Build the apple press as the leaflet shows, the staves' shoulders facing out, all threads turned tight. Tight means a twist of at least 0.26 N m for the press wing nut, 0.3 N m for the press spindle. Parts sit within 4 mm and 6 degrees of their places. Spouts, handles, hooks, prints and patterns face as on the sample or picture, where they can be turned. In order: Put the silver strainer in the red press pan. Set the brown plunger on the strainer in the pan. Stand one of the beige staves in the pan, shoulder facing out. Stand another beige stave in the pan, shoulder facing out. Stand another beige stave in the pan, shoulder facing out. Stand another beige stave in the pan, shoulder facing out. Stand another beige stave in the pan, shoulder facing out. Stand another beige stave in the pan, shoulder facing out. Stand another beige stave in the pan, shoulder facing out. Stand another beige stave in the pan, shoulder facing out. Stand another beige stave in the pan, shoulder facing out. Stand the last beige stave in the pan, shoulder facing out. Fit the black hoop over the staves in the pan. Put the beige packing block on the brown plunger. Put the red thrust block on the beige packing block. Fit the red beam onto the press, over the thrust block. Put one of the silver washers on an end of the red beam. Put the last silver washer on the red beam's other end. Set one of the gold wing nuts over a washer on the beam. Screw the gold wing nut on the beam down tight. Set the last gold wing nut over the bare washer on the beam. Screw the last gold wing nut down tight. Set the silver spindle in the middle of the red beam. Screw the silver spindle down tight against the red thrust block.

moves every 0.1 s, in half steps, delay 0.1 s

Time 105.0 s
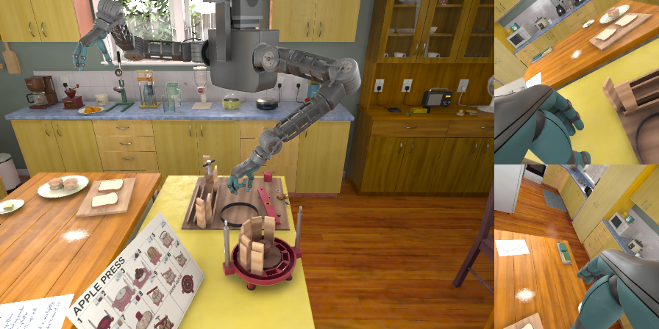C526 R353542556500600500434500425096t515488623i521606624m504606625r487607622e357534655 L493650506500600502599500517031t515476624i523430625m506430625r490460566e587548529

L451506564500574500500
L448506573500582500500
L449506577500586500500e452576488
L451506581500590500500
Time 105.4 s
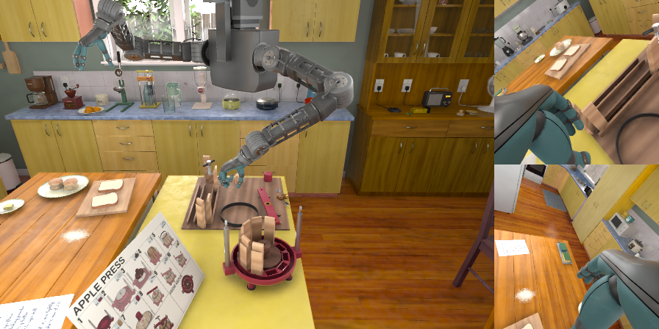C526 R353542556500600500434500425096t515488623i521606624m504606625r487607622e357534655 L483651520501600501594500465031t515476624i523430625m506430625r490460566e582562528

L452508583500592500500
L456508584500590500500
L461506583500588500500
L463506586500590500500
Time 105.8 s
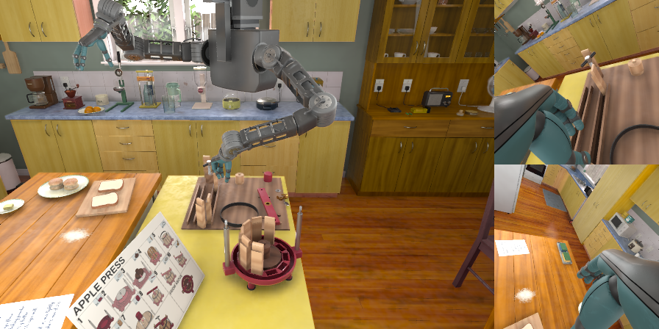C526 R353542556500600500434500425096t515488623i521606624m504606625r487607622e357534655 L473652537500600501551500414031t515476624i523430625m506430625r490460566e567578525

L465508590500592500500
L467508590499590499500
L470506590499588499500e387528498
L473506590500586500500e387520501
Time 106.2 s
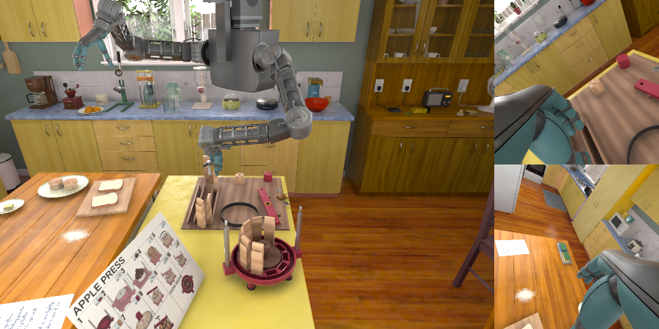C526 R353542556500600500434500425096t515488623i521606624m504606625r487607622e357534655 L466654556500600500486500401031t515476624i523430625m506430625r490460566e545590525

L476506590500586500500e387520515
L480508594501588499500
L480508597500590500500e378508532
L484514596500586500500e371488528
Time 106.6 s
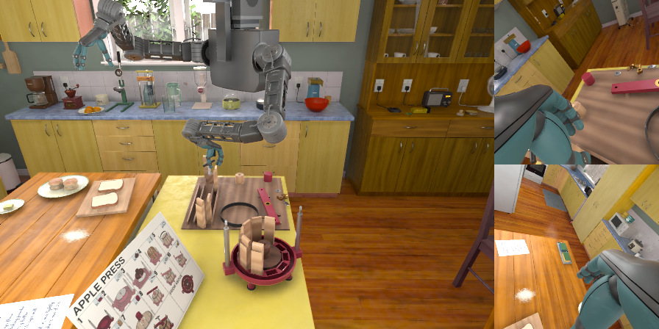C526 R353542556500600500434500425096t515488623i521606624m504606625r487607622e357534655 L460655576500600500428500430031t515476624i523430625m506430625r490460566e521595528

L487520587500580500500e372474529
L492534569500564500500e399484539
L495542552500546500500
L500538531501526499500
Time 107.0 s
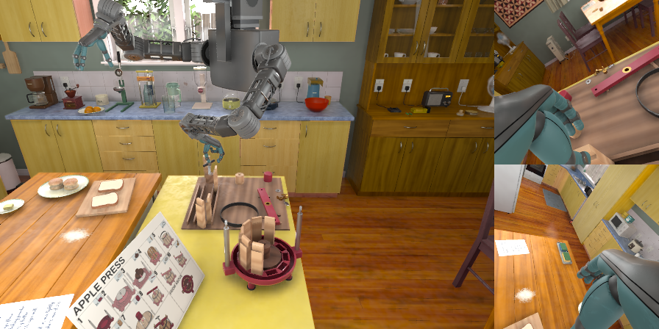C526 R353542556500600500434500425096t515488623i521606624m504606625r487607622e357534655 L457660595499600500402499482031t515476624i523430625m506430625r490460566e495592535

L500526514500512500500
L500512503500504500500
hold
hold
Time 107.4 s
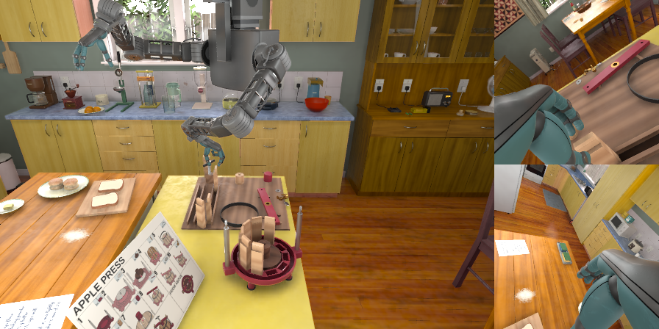C526 R353542556500600500434500425096t515488623i521606624m504606625r487607622e357534655 L457666599500600500400500495031t515476624i523430625m506430625r490460566e491593540

L501506499
L503516500
L504528499501498501500
L503538500
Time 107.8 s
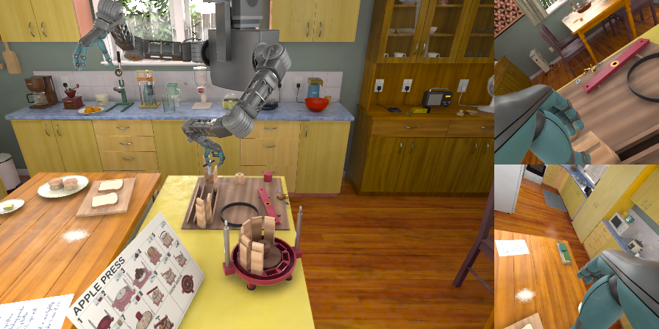C526 R353542556500600500434500425096t515488623i521606624m504606625r487607622e357534655 L457667599500600500400500495031t515476624i523430625m506430625r490460566e491594541

L503540500
L501534501
L500522500
L500512500
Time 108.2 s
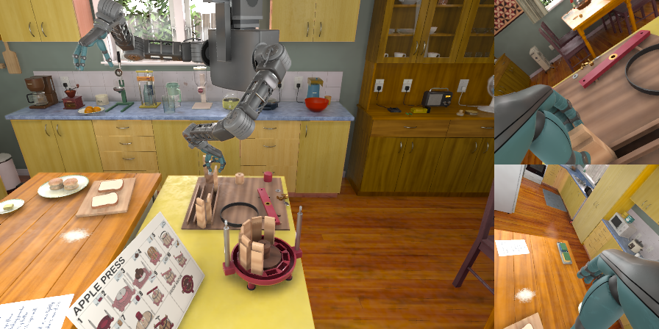C526 R353542556500600500434500425096t515488623i521606624m504606625r487607622e357534655 L458675599499600501400499494031t515476624i523430625m506430625r490460566e492596543

L500506500
hold
hold
hold
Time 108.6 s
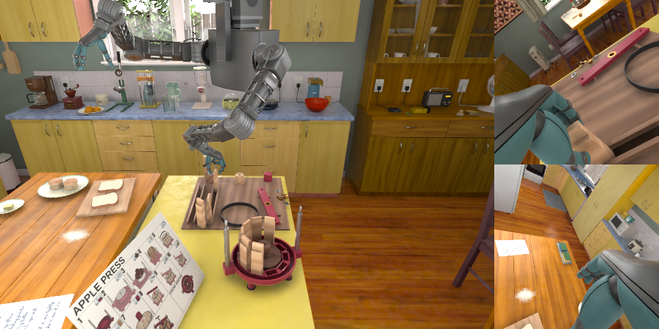C526 R353542556500600500434500425096t515488623i521606624m504606625r487607622e357534655 L458677599499600501400499494031t515476624i523430625m506430625r490460566e492597543

Lt500496500i500505500m500505500
hold
Lt500496500i500505500m500505500
Lt500497500i500505500m500505500
Lt500497500i500505500m500505500
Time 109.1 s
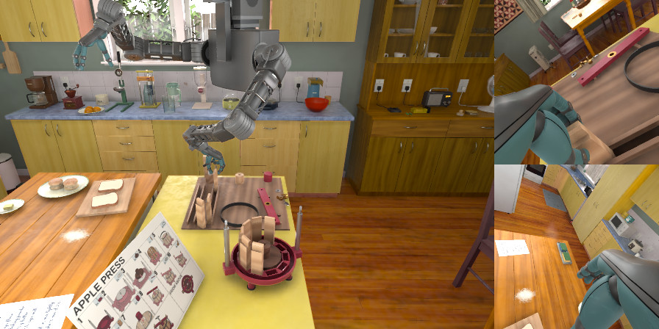C526 R353542556500600500434500425096t515488623i521606624m504606625r487607622e357534655 L458677599499600501400499494021t515472624i523436625m506435625r490460566e492597543

Lt500497500i500505500m500505500
Lt500497500i500505500m500505500
Lt500501500i500502500m500501500
Lt500495499i500502499m500502499
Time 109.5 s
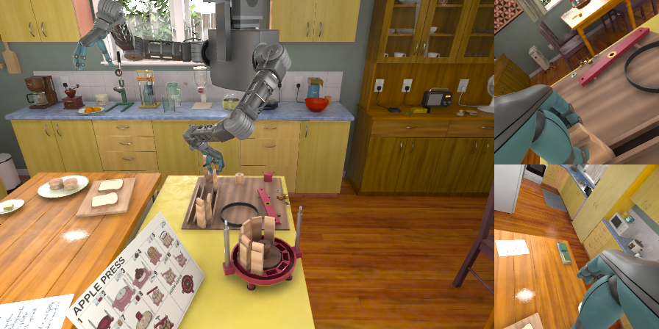C526 R353542556500600500434500425096t515488623i521606624m504606625r487607622e357534655 L458677599499600501400499494015t515471625i524441626m507441626r490460566e492597543

Lt501488497i499504498m500504498r500500497
Lt501484496i499506498m499506497
Lt501486496i499506498r500500497
L500496500t501486496i499508498m499508497r500500497
L500490500
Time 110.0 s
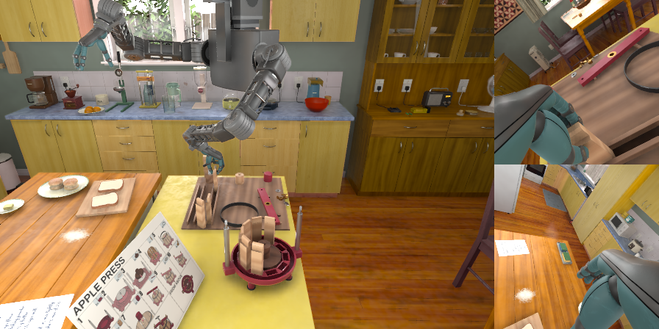C526 R353542556500600500434500425096t515488623i521606624m504606625r487607622e357534655 L458677599499600501400499494013t515469624i524441625m506441625r490460563e492597543

L501476496500496500500r500500497
L506460489500488500500
L517452472500476500500m500507497r500499497
L530450451499458499500
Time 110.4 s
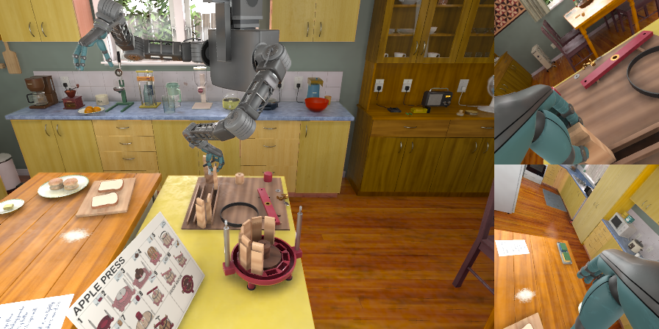C526 R353542556500600500434500425096t515488623i521606624m504606625r487607622e357534655 L459672598499600501400499490013t515469624i524441626m506441626r490460559e494595541

L546454430499440499500
L558462413499424499500r500499499
L565466401497414497500
L565466398497412497500e658446444
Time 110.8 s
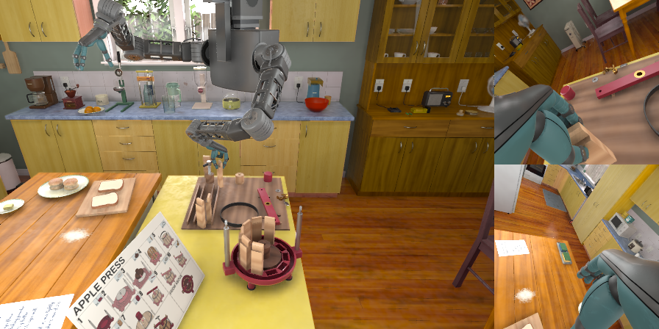C526 R353542556500600500434500425096t515488623i521606624m504606625r487607622e357534655 L467662584499600499413499450013t515469624i524441626m506441626r490459557e514591526

L565466398497412497500r500499499e656436460
L564468399499412496500e652430478
L564470399500414497500
L561470399499416499500
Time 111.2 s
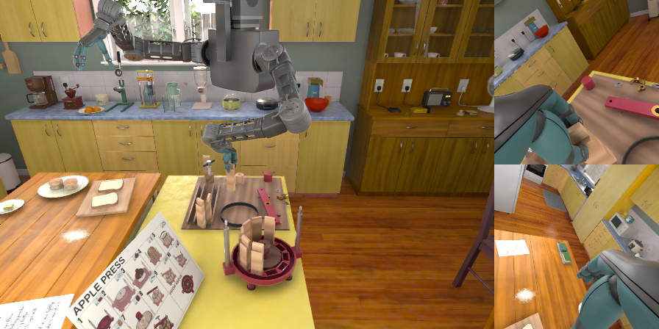C526 R353542556500600500434500425096t515488623i521606624m504606625r487607622e357535655 L481655562503600498462500407013t515469624i524441626m506441626r490457556e547578517

L564468396500414497500
L565468395500412497500
L567468394500412497500
L567466394500412497500
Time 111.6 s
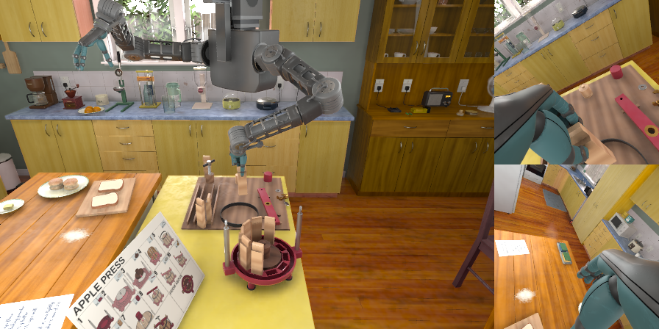C526 R353542556500600500434500425096t515488623i521606624m504606625r487607622e357534655 L495648540505600501526500403013t515469624i524441626m506441626r490457556e574560521

L567466394500412497500
L565468398501414499500
L564470399503414500500
L565468395503412500500
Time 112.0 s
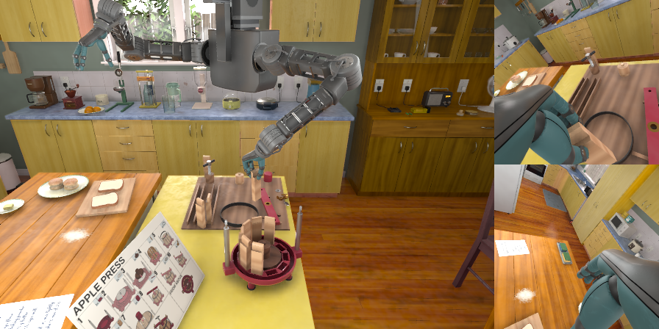C526 R353542556500600500434500425096t515488623i521606624m504606625r487607622e357534655 L509641517505600506579499439013t515469624i524441626m506441626r490457556e589542530

L567468396501412499500
L567468399501414499500
L564468402503416500500e521468533
L564470402501416501500
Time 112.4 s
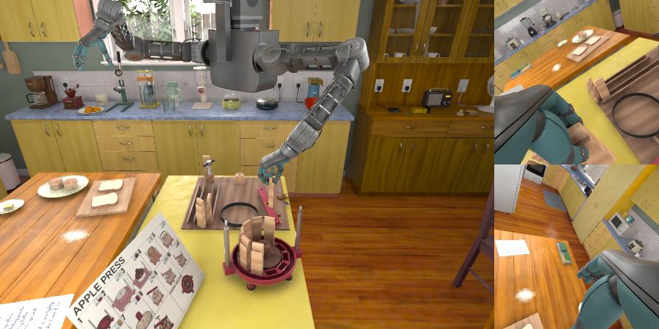C526 R353542556500600500434500425096t515488623i521606624m504606625r487607622e357534655 L523634495501599510600499500013t515469624i524441626m506441626r490457556e595530538

L554484415501426501500
L541504433501442501500
L520528455500464500500
L505550473499482499500
